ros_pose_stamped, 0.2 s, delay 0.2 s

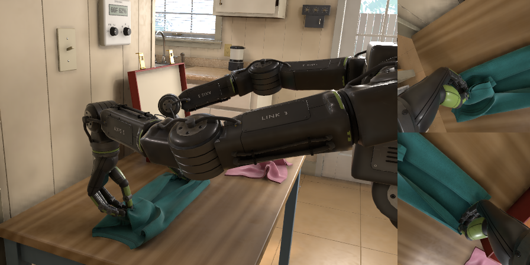R 517 -136 31, -81 0 -59, 59 0 -81, 0, tips 16 42 123, 21 56 125, 4 54 124, -12 50 122, -28 52 110. L 572 146 44, -63 -16 -76, -73 -20 65, 0, tips 15 -42 122, 21 -56 125, 4 -55 124, -12 -51 121, -28 -54 109. Base. Camera 125 838 461, 35 -89 -27, -92 -38 4
right_pose: {position: {x: 0.5166, y: -0.1364, z: 0.0305}, orientation: {x: -0.631, y: -0.629, z: 0.321, w: 0.320}}
right_gripper: {position: 0.0000}
right_thumb: {thumb_x: 0.0156, thumb_y: 0.0421, thumb_z: 0.1228}
right_index: {index_x: 0.0210, index_y: 0.0558, index_z: 0.1251}
right_middle: {middle_x: 0.0041, middle_y: 0.0543, middle_z: 0.1242}
right_ring: {ring_x: -0.0125, ring_y: 0.0500, ring_z: 0.1216}
right_little: {little_x: -0.0277, little_y: 0.0522, little_z: 0.1096}
left_pose: {position: {x: 0.5715, y: 0.1460, z: 0.0443}, orientation: {x: 0.745, y: -0.570, z: -0.212, w: 0.273}}
left_gripper: {position: 0.0000}
left_thumb: {thumb_x: 0.0150, thumb_y: -0.0421, thumb_z: 0.1221}
left_index: {index_x: 0.0215, index_y: -0.0558, index_z: 0.1246}
left_middle: {middle_x: 0.0042, middle_y: -0.0547, middle_z: 0.1243}
left_ring: {ring_x: -0.0121, ring_y: -0.0515, ring_z: 0.1214}
left_little: {little_x: -0.0276, little_y: -0.0541, little_z: 0.1092}
base: {forward: 0.0000, left: 0.0000, turn_left: 0.000}

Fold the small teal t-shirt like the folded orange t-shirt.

right_pose: {position: {x: 0.5149, y: -0.1363, z: 0.0308}, orientation: {x: -0.631, y: -0.629, z: 0.321, w: 0.320}}
right_thumb: {thumb_x: 0.0160, thumb_y: 0.0509, thumb_z: 0.1195}
right_index: {index_x: 0.0206, index_y: 0.0486, index_z: 0.1225}
right_middle: {middle_x: 0.0042, middle_y: 0.0527, middle_z: 0.1234}
right_ring: {ring_x: -0.0125, ring_y: 0.0499, ring_z: 0.1216}
right_little: {little_x: -0.0276, little_y: 0.0526, little_z: 0.1096}
left_pose: {position: {x: 0.5650, y: 0.1462, z: 0.0420}, orientation: {x: 0.745, y: -0.571, z: -0.213, w: 0.273}}
left_thumb: {thumb_x: 0.0164, thumb_y: -0.0498, thumb_z: 0.1192}
left_index: {index_x: 0.0209, index_y: -0.0501, index_z: 0.1225}
left_middle: {middle_x: 0.0043, middle_y: -0.0536, middle_z: 0.1235}
left_ring: {ring_x: -0.0121, ring_y: -0.0514, ring_z: 0.1214}
left_little: {little_x: -0.0277, little_y: -0.0549, little_z: 0.1092}
base: {forward: -0.0001, left: 0.0000, turn_left: 0.000}
